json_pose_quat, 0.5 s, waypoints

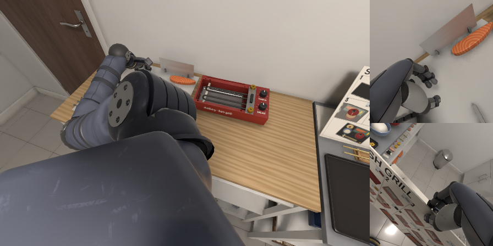R 417 -375 334, -16 14 -98, 73 -65 -21, 0, tips 15 39 124, 22 53 124, 4 50 126, -12 46 121, -27 50 109. L 80 733 95, 1 1 -100, -55 -84 -1, 22, tips 15 -28 124, 24 -65 125, 7 -65 125, -10 -40 66, -21 -39 60. Base. Head 73 56. Camera 72 67 646, 17 53 -83, 95 -30 0
{"right": {"position": [0.417, -0.375, 0.334], "rotation": [0.095, -0.908, -0.406, 0.044], "gripper": 0.000, "thumb": [0.015, 0.039, 0.124], "index": [0.022, 0.053, 0.124], "middle": [0.004, 0.050, 0.126], "ring": [-0.012, 0.046, 0.121], "little": [-0.027, 0.050, 0.109]}, "left": {"position": [0.080, 0.733, 0.095], "rotation": [0.007, -0.958, 0.287, -0.001], "gripper": 0.022, "thumb": [0.015, -0.028, 0.124], "index": [0.024, -0.065, 0.125], "middle": [0.007, -0.065, 0.125], "ring": [-0.010, -0.040, 0.066], "little": [-0.021, -0.039, 0.060]}, "base": [0.000, 0.000, 0.000], "head": [1.266, 0.978]}

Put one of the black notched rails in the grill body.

{"right": {"position": [0.416, -0.375, 0.335], "thumb": [0.014, 0.054, 0.118], "index": [0.021, 0.045, 0.121], "middle": [0.004, 0.046, 0.124], "ring": [-0.012, 0.044, 0.120], "little": [-0.027, 0.049, 0.109]}, "left": {"position": [-0.069, 0.835, 0.083], "rotation": [0.015, -0.948, 0.319, 0.000], "gripper": 0.023}, "head": [1.265, 0.978]}
